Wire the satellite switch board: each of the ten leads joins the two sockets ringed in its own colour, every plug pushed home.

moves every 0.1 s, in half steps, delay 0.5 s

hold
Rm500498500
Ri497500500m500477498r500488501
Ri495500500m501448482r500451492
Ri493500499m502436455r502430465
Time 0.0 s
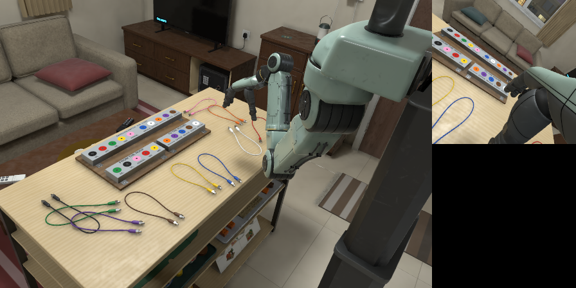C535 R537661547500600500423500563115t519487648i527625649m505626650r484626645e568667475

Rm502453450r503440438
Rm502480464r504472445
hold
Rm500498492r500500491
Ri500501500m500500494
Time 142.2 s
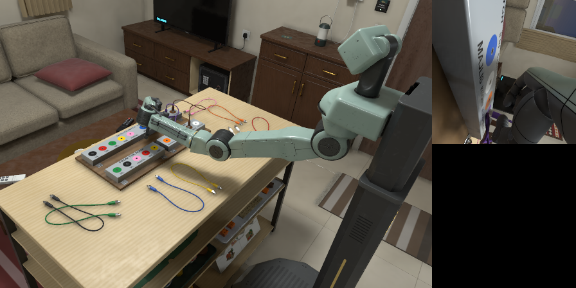C535 R452706610559541569426494567010t523536629i524577631m508553589r487549579e521683517

R526424532494520530500
R536426542494520532500
R543440549492520532500
R549458555492520530500
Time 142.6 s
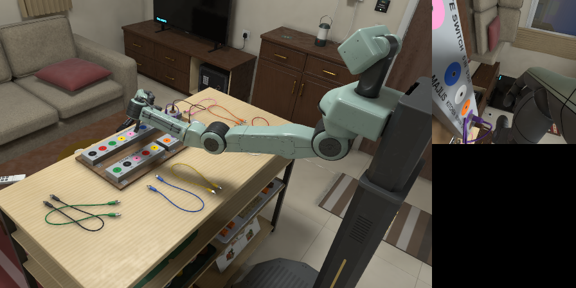C535 R447692604559548565430490571011t523535629i524577631m508553589r487549579e515671515

R555474559492518530500
R560488566492518532500
R562496570494518532500
R566502574494518532500
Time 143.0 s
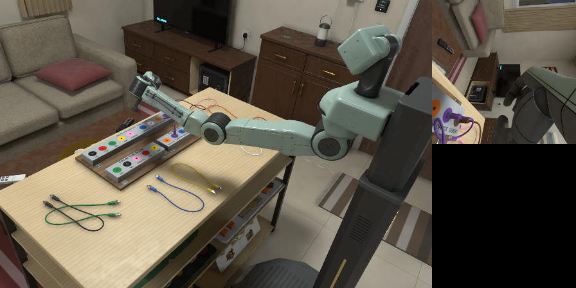C535 R452679610555562555444479580011t522535629i524577631m508553590r487549579e516666520

R568506574494516532500
R568512574494516532500
R568518574494516532500
R566526570494516534500
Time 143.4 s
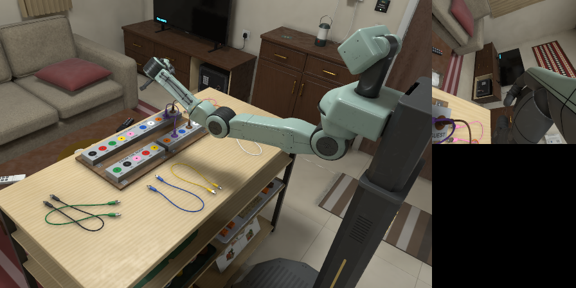C535 R463673622546578543461473588011t522535629i524577631m508553590r487549579e521666530

R562530566494516534500
R557534563494516534500
R555542561494514534500
R553548559494514534500
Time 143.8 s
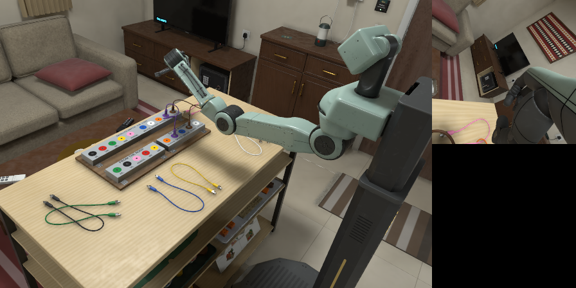C535 R477675638530589535480470593011t522535629i524577631m508553590r487549579e530669541

R553552557494514534500
R553558555494514534500
R555560557494516534500
R553560557494516534500
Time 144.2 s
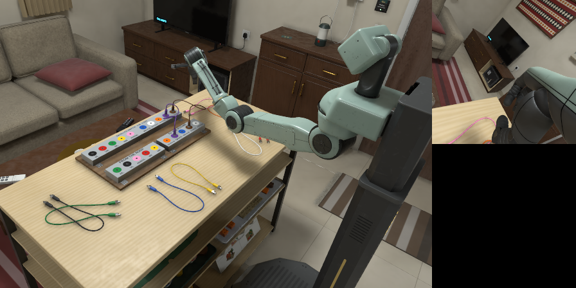C535 R490682653510596527500473596011t522535629i524577631m508553590r487549579e541673551

R553560557496514534500
R551560555496514534500
R549556553496514532500
R540544542499512526500
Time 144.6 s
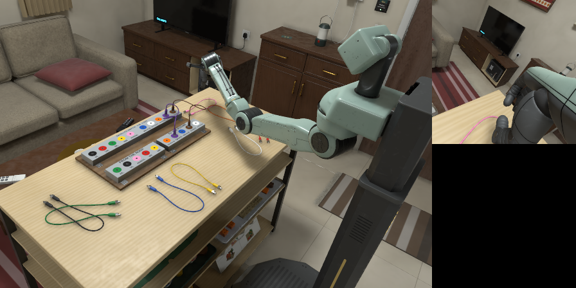C535 R501693666487597523517480596011t522535629i524577631m508553590r487549579e552678557

R528530528501508518500
R513516513501504510500
hold
hold
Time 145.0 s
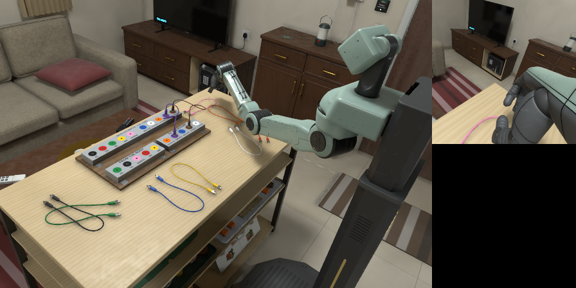C535 R511707678465592521532490594011t522535629i524577631m508553590r487549579e563682562

hold
hold
hold
R500498500
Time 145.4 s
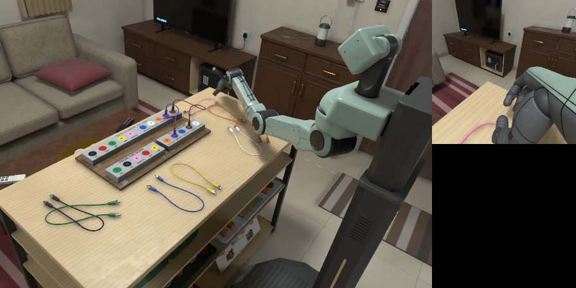C535 R518714685454586523539497592011t522535629i524577631m508553590r487549579e569683565

Re498506502
R500498500e498516504
Re498522504
Re496522506
Re496522506
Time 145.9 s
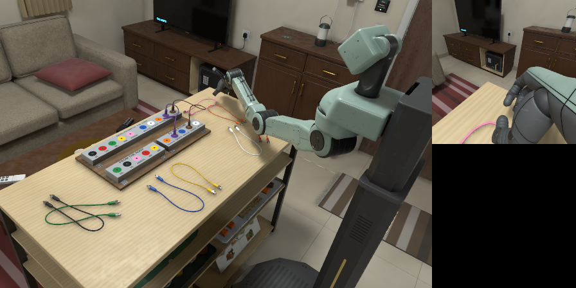C535 R517714685454586523539496592011t522535629i524577631m508553590r487549579e569683565

Re498520506
R500500500e498516504
Re498512504
hold
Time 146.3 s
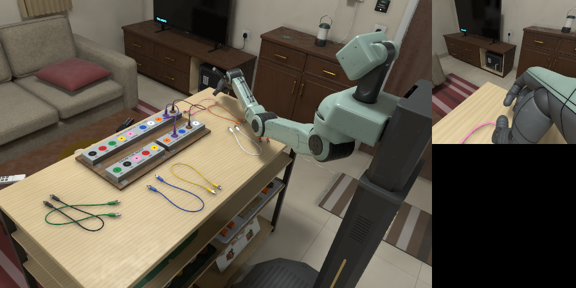C535 R517714685454586523539496592011t522535629i524577631m508553590r487549579e569686565

Re498504502
hold
hold
hold
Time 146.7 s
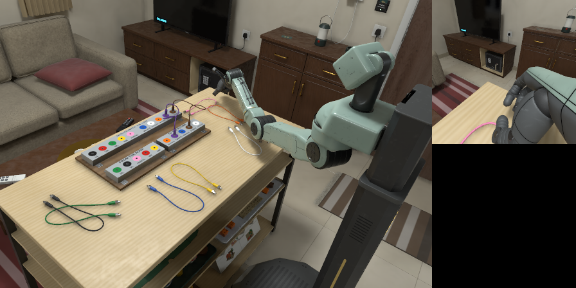C535 R517714685454586523539496592011t522535629i524577631m508553590r487549579e569690566

hold
R490520501
R482538505
R478546507498502500500
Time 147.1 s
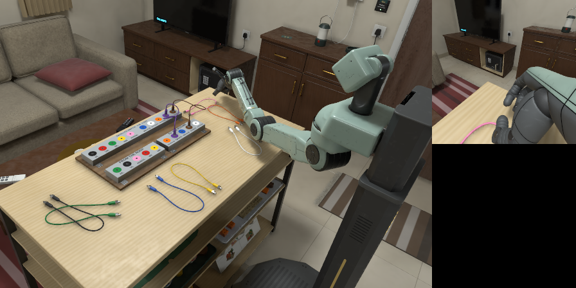C535 R517714685454586523539496592011t522535629i524577631m508553590r487549579e568692567

R482542507
R488534505500500500500
R494526504
R498522500
R500520500
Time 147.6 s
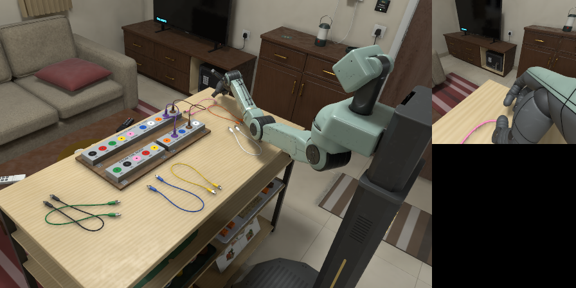C535 R515718686454586523539497592011t522535629i524577631m508553590r487549579e568691566

R500514500
hold
Rt499500501
Rt499501501i500498500
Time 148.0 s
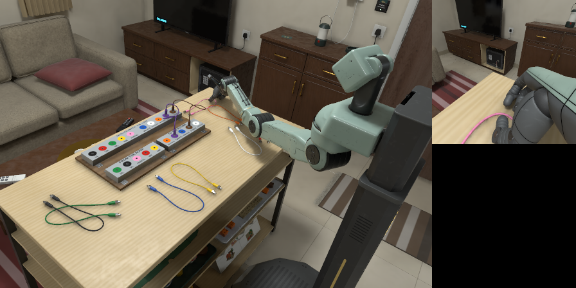C535 R512726687454586522539497592011t522535629i524577631m508553590r487549579e566688567

Rt499504501i500495500
Ri500495500
Ri501495500
Rt499502501i501495500
Ri501495500
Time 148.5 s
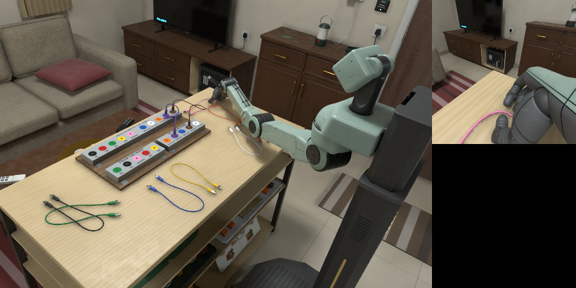C535 R512727687453586522539497592011t523535628i524577631m508553590r487549579e566688567

Rt498502501i500495500
Rt498503501i500495500
Rt498504500i500495499
Rt499504500i501495499
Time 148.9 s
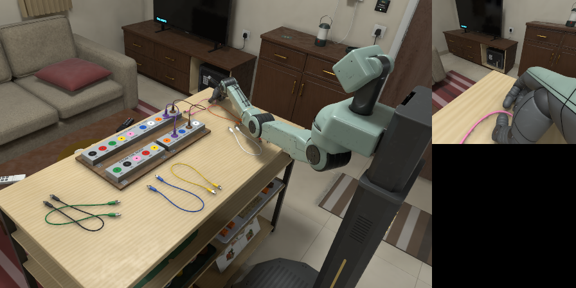C535 R512727687453586522539497592005t524538628i524572631m508553590r487549579e566688567

Rt499504500i501495499
Rt499504500i501496499
hold
R500502500t498504500
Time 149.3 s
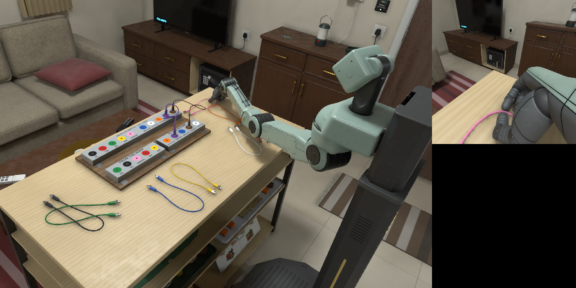C535 R512727687453586522539497592000t524540629i525566631m508553590r487549579e566688567

R500494500t498504500
R500484502t498505500i500499499
R500476500t499502499i500497498m500500499
R502470500t500504497i501494496m500500496r500500497
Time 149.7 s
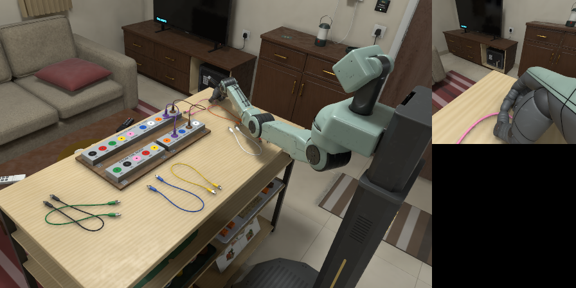C535 R512727687453586522539497592000t524544628i526561631m508553590r487549579e566688567

R500472500r500500496
R500482500m500500496
Rm500500496r500500497
Rm500500496r500500497
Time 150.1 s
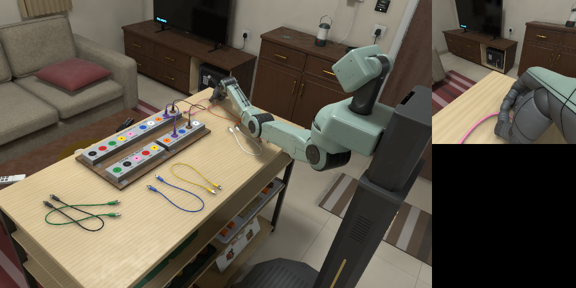C535 R512726687454586522539497592000t523546629i526562631m508553590r487549579e566688567

Ri501494496m500500496r500500497
R500496498t499505497m500500496r500501497
R496480492m500500496r500501497
R491462483m500500497r500501497
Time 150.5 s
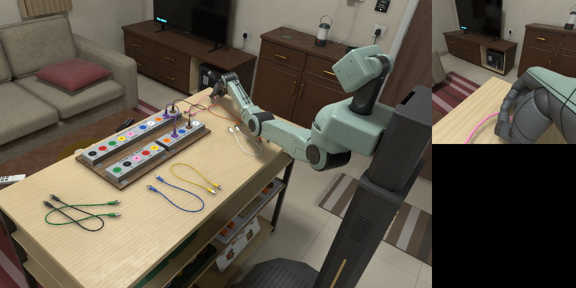C535 R512720687454586522539497592000t523545629i526562631m508553586r487549576e566687567

R487446477i501493496m500501497r500501497
R485438473
R486436471t500506497m500501498r500501498
R488436471500500500500r500501499
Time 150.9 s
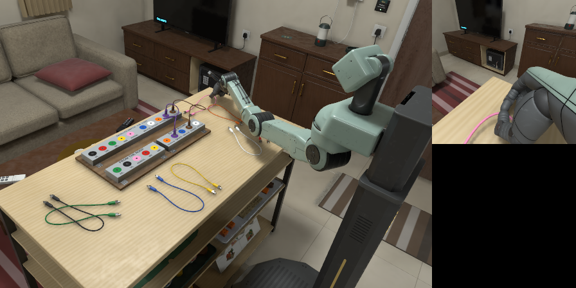C535 R512720687454586522539497592000t523545629i525562631m508553581r487549572e566687567

R487436473
R487434473
R487434473
R489434473
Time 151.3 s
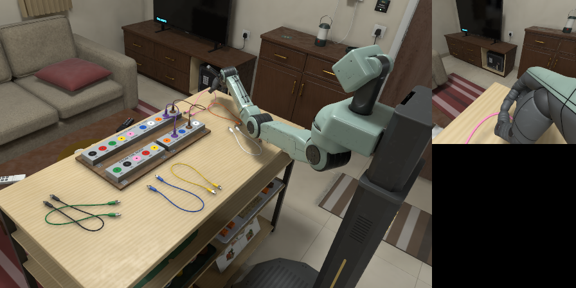C535 R510709682454586523539497592000t523545629i525561631m508554577r487550569e564688566

R491434473
R491434473
R489432473
R491434475
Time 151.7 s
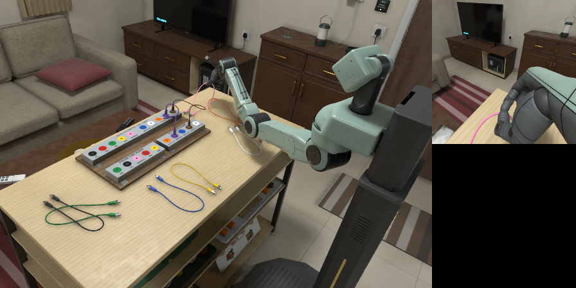C535 R507695676454586523539497592000t523545629i525561631m508554576r487551568e561687565

R493434476
R493434476
R491432475
R493434476
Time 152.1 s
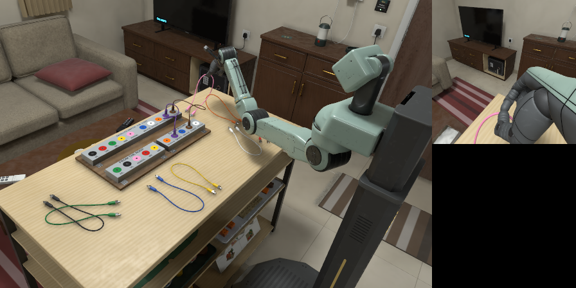C535 R505680670454586523539497592000t523545629i525561631m508554576r487551568e558682565

R495442478
R497454484
R498476492
R498492498
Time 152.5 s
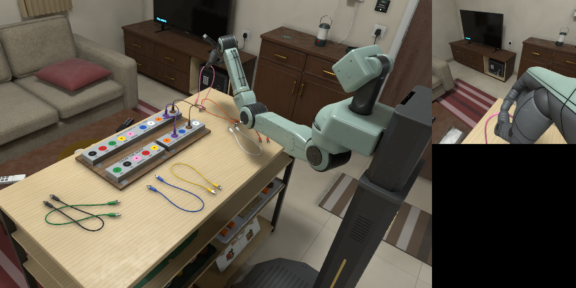C535 R503666665454586523539497592000t523545629i525561631m508554576r487551568e555675565

hold
hold
hold
hold
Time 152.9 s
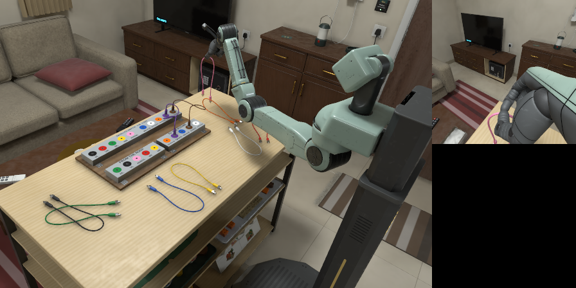C535 R502653660454586523539497592000t523545629i525561631m508554576r487551568e552668565

hold
hold
hold
hold
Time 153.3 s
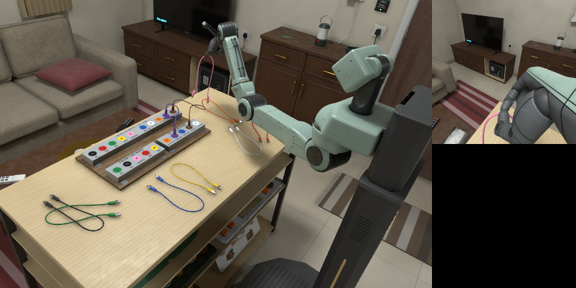C535 R502652660454586523539497592000t523545629i525561631m508554576r487551568e552667565

hold
hold
hold
hold
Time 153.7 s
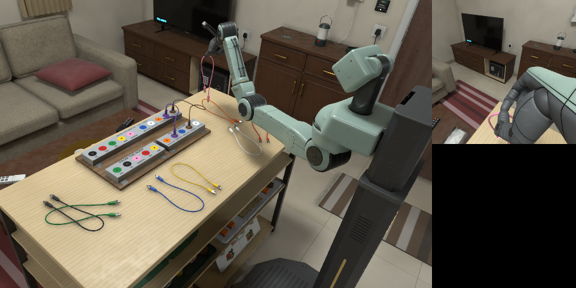C535 R502652660454586523539497592000t523545629i525561631m508554576r487551568e552667565

hold
Re500500498
Re502500498
R500502498e502500498
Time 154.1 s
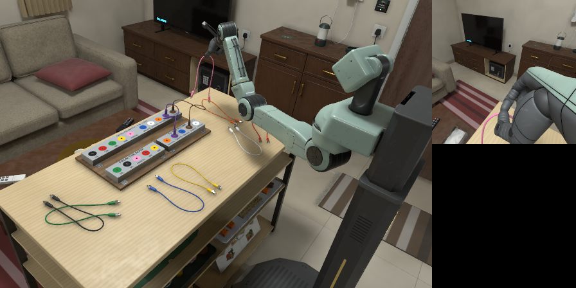C535 R502652660454586523539497592000t523545629i525561631m508554576r487551568e552667565

Re502500496
Re502498496
Re502496496
Re504494496
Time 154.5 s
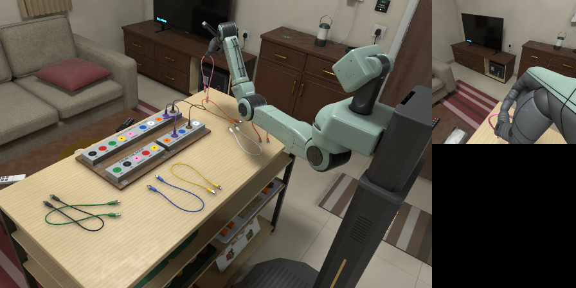C535 R502652660454586523539497592000t523545629i525561631m508554576r487551568e552667565

Re504494494
Re504494494
Re504494494
Re504492494
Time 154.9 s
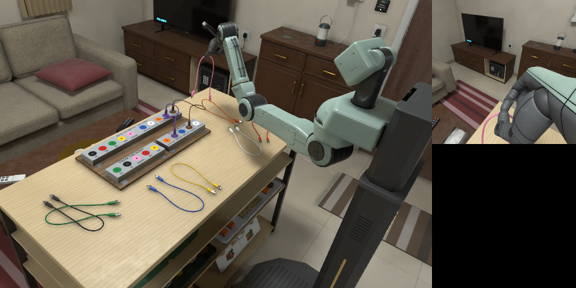C535 R502653659454586523539497592000t523545629i525561631m508554576r487551568e553666565

Re504492492
Re504490492
Re506490492
Re506488492
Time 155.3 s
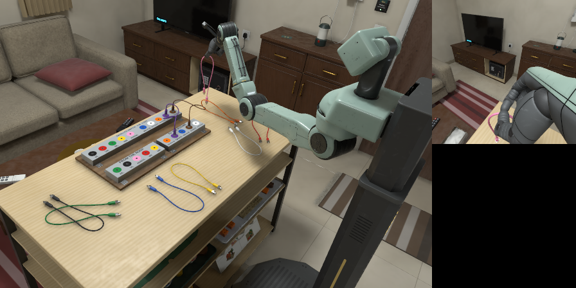C535 R502652659454586523539497592000t523545629i525561631m508554576r487551568e553665563

Re506488492
Re506488492
R500500500e506488492
Re506486492
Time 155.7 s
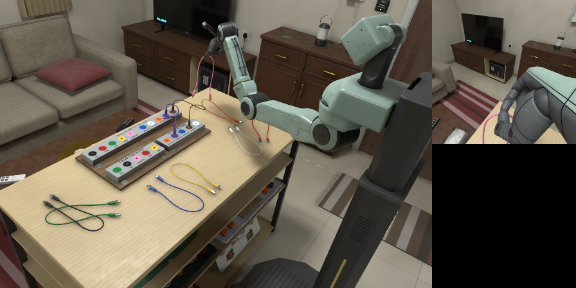C535 R502653659454586523539497592000t523545629i525561631m508554576r487551568e554663562

Re507486490
R500498500e507486490
Re504490492
R500498500e504494496
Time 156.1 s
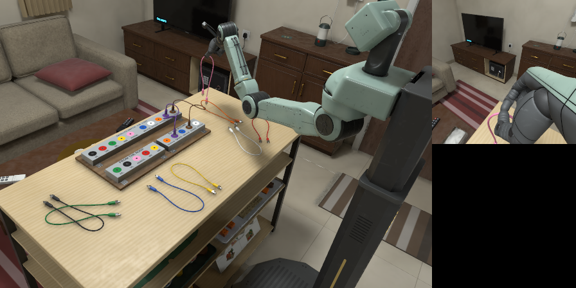C535 R502653659454586523539497592000t523545629i525561631m508554576r487551568e556660560

Re502496498
hold
hold
hold
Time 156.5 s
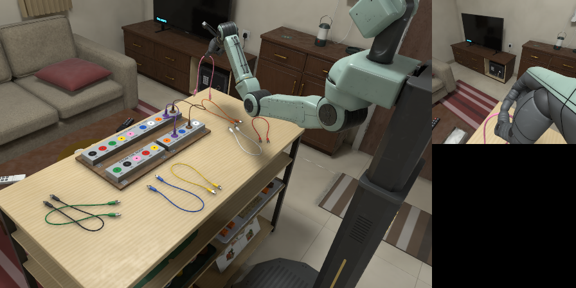C535 R502652659454586523539497592000t523545629i525561631m508554576r487551568e557657558

hold
R522488493504498498500
R545476487506498496500
R569468478508498496500
